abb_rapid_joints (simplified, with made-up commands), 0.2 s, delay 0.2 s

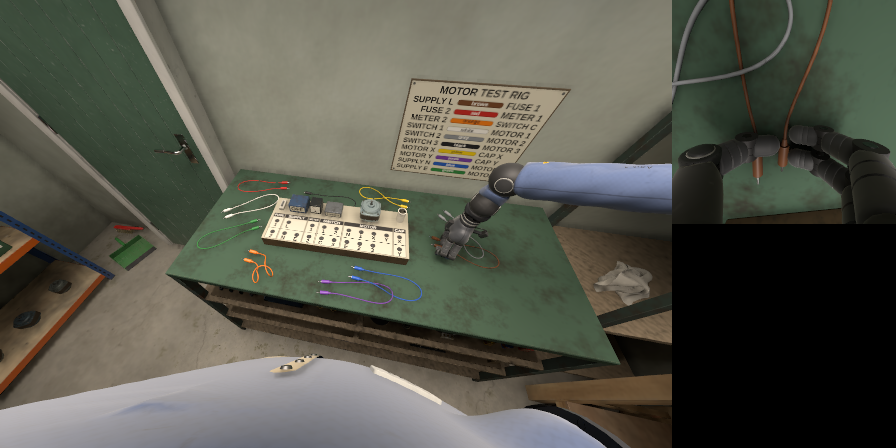R joints 94 51 -121 110 -57 -4 -24, 671 -306 3, 1 12 -99, -98 18 1, 9, tips 0 -17 159, 15 15 159, -15 16 160. Torso joints 789. Base. Camera 129 8 758, 60 12 -79, 19 -98 0
MoveAbsJ [93.8,51.5,-121.0,109.8,-56.6,-3.8,-24.1], v10, fine, tool0;
g_MoveTo 9.2;
Set_thumb [0.0,-16.5,158.7];
Set_index [15.2,14.8,158.8];
Set_middle [-15.2,15.5,160.3];
Set_torso [789.0];
Set_base [0.0,0.0,0.0];

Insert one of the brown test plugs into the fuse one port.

MoveAbsJ [93.5,51.6,-121.0,109.7,-56.2,-3.8,-24.4], v10, fine, tool0;
g_MoveTo 7.3;
Set_thumb [0.0,-17.7,158.6];
Set_index [15.2,8.6,159.8];
Set_middle [-15.2,15.0,159.7];
